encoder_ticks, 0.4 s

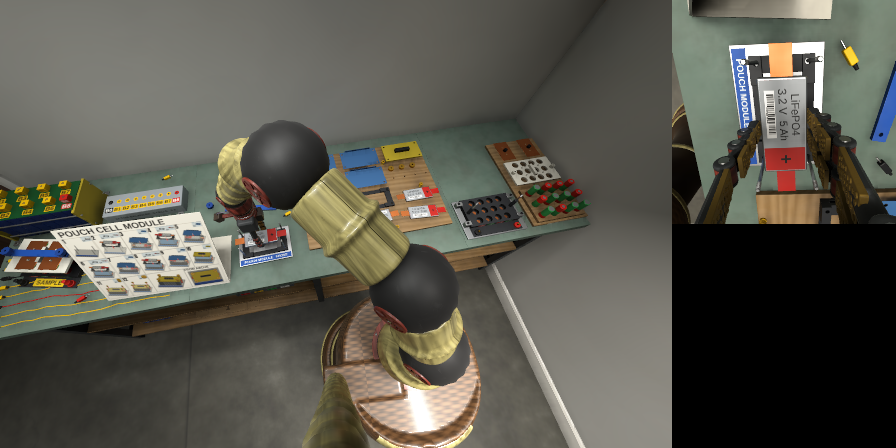R joints -46 28 29 87 0 35 129, 444 427 90, 0 0 -100, 99 13 0, 54. Torso joints 272. Camera 40 192 942, 45 -5 -89, -9 -100 0
1527,2369,2381,3041,2048,2447,3511,54,272

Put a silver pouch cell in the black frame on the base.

1527,2404,2398,3026,2048,2408,3511,50,272
